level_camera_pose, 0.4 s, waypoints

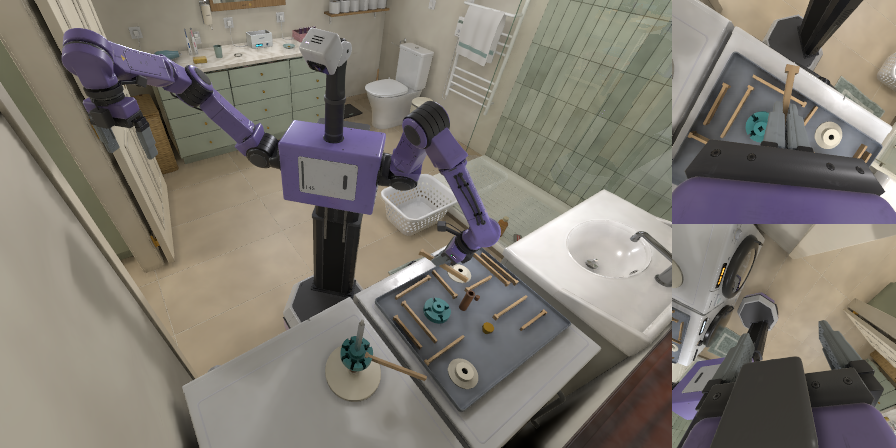R -473 441 683, 0 100 0, -98 0 22, 94. L 363 818 674, -33 91 25, 60 0 80, 7. Base. Camera 1022, 3 70 71, 100 -4 0
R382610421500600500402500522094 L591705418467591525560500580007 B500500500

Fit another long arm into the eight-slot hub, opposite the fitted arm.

L574705410481591537588500547000
